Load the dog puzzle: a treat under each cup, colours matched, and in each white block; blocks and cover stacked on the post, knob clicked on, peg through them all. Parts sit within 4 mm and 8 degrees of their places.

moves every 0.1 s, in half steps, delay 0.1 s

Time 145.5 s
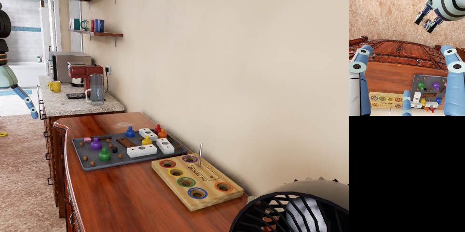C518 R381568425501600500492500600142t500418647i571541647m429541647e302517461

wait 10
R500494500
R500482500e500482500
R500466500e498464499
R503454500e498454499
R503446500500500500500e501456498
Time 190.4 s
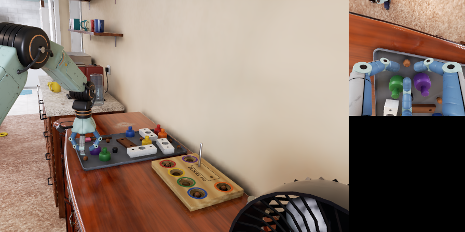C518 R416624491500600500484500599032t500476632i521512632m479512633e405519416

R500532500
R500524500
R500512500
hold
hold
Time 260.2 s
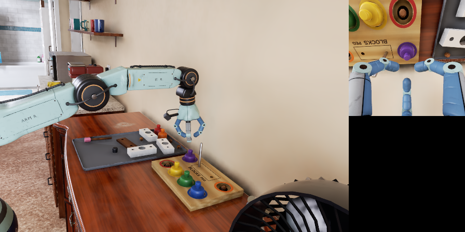C518 R520602495515599506509493599034t500475633i521513632m478513632e436553450

R498494499
hold
hold
hold
B500502500
B499506500
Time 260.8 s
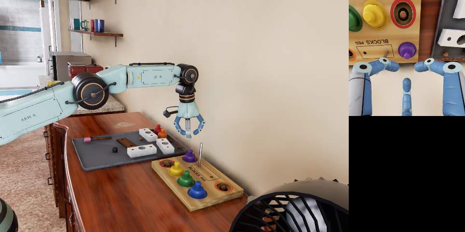C518 R520601495515599506509493599034t500475633i521513632m478513632e435552450

B498511500
B497516500
B496520500
B496524501
B496527501
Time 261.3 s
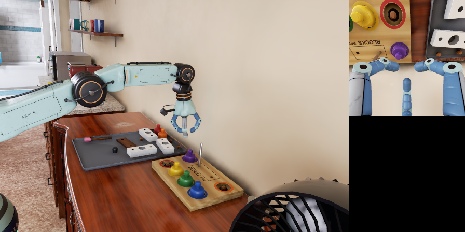C518 R516601502515599506509493599034t500475633i521513632m478513632e432552456

B495530500
B494533500
B494534501
B494536501
B494537500
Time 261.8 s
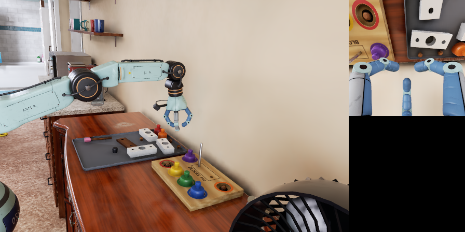C518 R508601518515599506509493599034t500475633i521513632m478513632e425552472

B494537500
B494537501
B494536501
B494534500
B494532500
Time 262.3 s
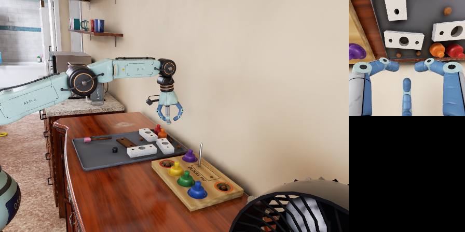C518 R499601537515599506509493599034t500475633i521513632m478513632e415552490

B495530500
B495527501
B496524501
B497520500
B497515500
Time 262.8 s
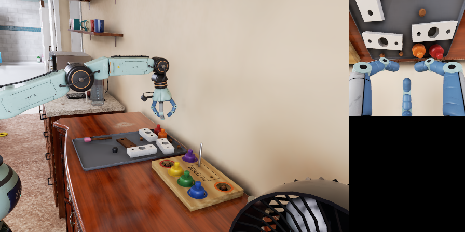C518 R492601551515599506509493599034t500475633i521513632m478513632e408552505

B498511500
B499507500
hold
hold
hold
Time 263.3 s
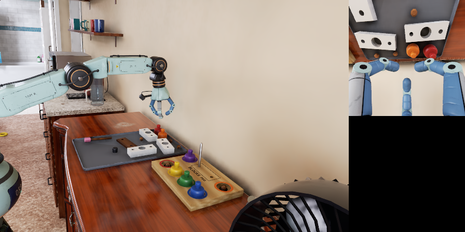C518 R490601555515599506509493599034t500475633i521513632m478513632e406552510

hold
hold
R501516508503506500500t500499500i501500501
R504532515506512499500
R506546522507518498500
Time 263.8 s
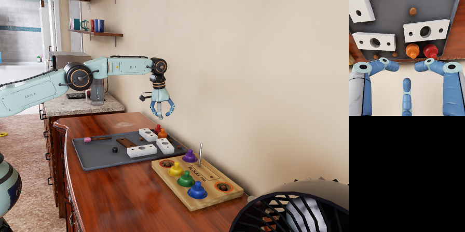C518 R490603556515599507512491599035t500474633i522513633m478513632e406552510

R505550526508522499500
R503542522506518499500
R505528514504512498500
R502514507
hold
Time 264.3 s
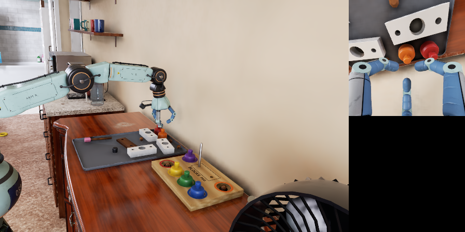C518 R492613561517598510526486596035t500474633i522513633m478513632e406555512

hold
hold
R502516501
R502530501
R500538500
R500538500
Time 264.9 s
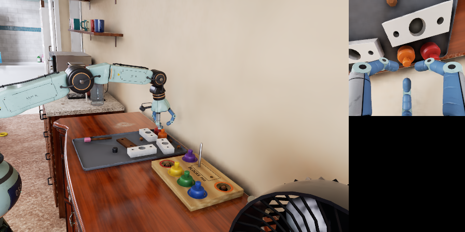C518 R492617562517598510526486596035t500474633i522513633m478513632e406555512

R500530500
R499524502
R499512502
R500504500
hold
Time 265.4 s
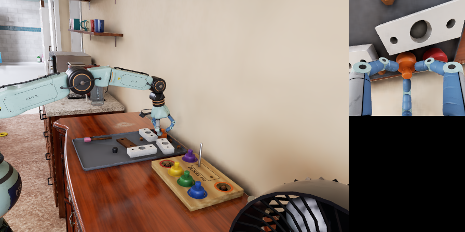C518 R492624562517598510526486596035t500474633i522513633m478513632e406556512

hold
Rt500506500i494497500m505497501
Rt500513500i489494500m510494501
Ri489494500m510494500
Rt500509499i495497499m505497499
Rt500497500
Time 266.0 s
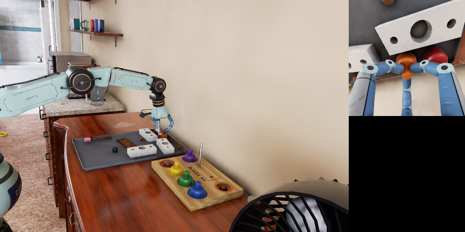C518 R492624562518598510526486596016t500485633i514508634m486508634e406556512

Rt500500498i495497496m505497496
Rt500503496i490494493m510494493
Rt500507495i489494492m511494492
R500498500
R500482500m510495494
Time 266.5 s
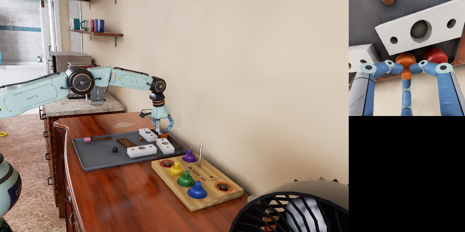C518 R492624562517598510526486596014t500484632i512507632m487507632e406556512

R500462500m509495494
R497438498
R491420496
R486408492
R483408490
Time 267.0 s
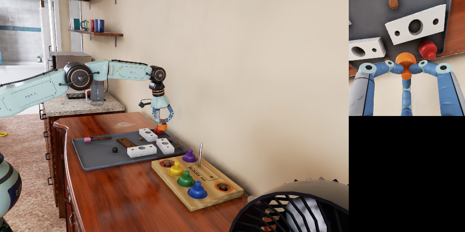C518 R490609561518598510526486596013t500484631i512507632m487507632e405552511

R484418491
R488432493
R491452496
R494470498
R497484498
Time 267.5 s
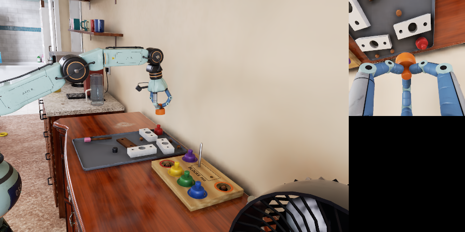C518 R487590559518598510526486596013t500484631i512507632m487507632e402545510

hold
R500500500
hold
hold
B500498500
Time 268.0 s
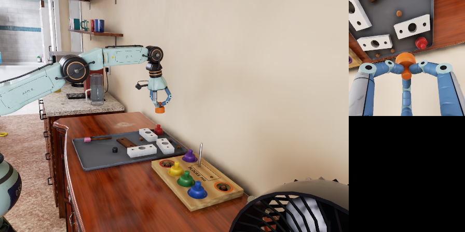C518 R486589559518598510526486596013t500484631i512507632m487507632e402545510

B501496500
B502493500
Ri491494493m509495495 B502490500
B502486500
B503484500
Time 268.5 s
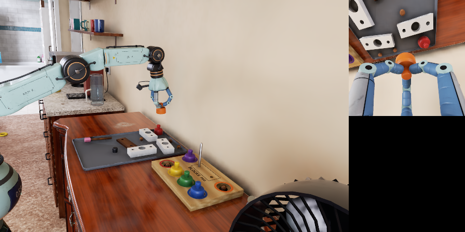C518 R488589556518598510526486596013t500484632i513506632m487507632e403545507

B503481500
B504479500
B504476500
B505474500
B505472499
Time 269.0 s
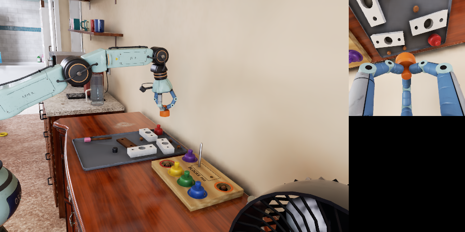C518 R493589545518598510526486596013t500484632i513506632m487507632e408545497

B505470499
B506468500
B506467500
B506465500
B507464500
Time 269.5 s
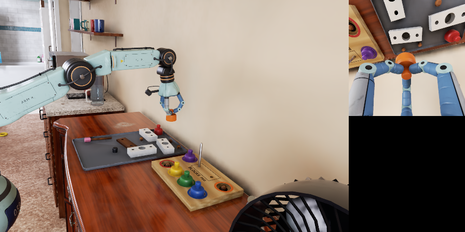C518 R501589529518598510526486595013t500484632i513506632m487507632e416545482

B507463500
B507462500
B507461500
B507461499
B507461499
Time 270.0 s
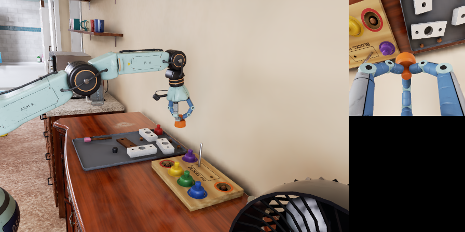C518 R511589510518598510526486595013t500484632i513506632m487507632e426545463

Ri491494493m508494494 B507461500
B507460500
B507461500
B507462500
B507463500
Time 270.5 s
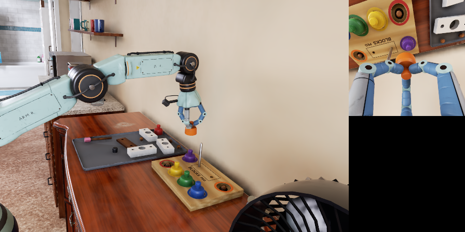C518 R521589490518598510526486595014t500484632i513506632m487506632e436545444

B507465500
B506467499
B506468499
B505469500
B505471500
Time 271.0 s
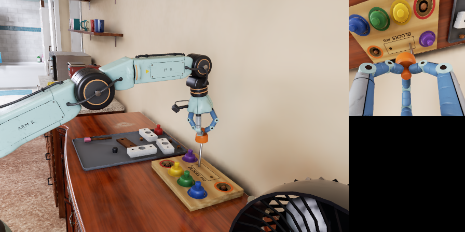C518 R530589473518598510526486595014t500484632i513506632m487506632e444545426

B505474500
B504476500
B504479500
B504481500
B503484500
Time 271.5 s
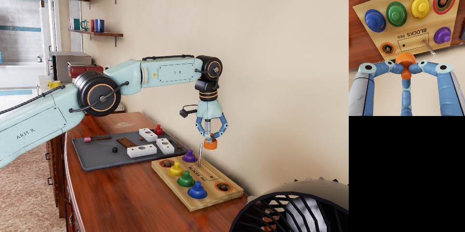C518 R536589461518598510526486595014t500484632i513506632m487506632e451545413

B502486500
B502489500
B501493500
B501496500
hold
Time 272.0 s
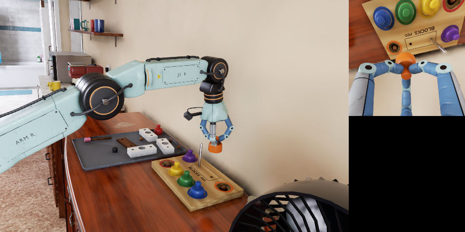C518 R539589455517598510526486595014t500484632i513506632m487506632e454545407

hold
hold
hold
B501498500
B503494501
B504490502
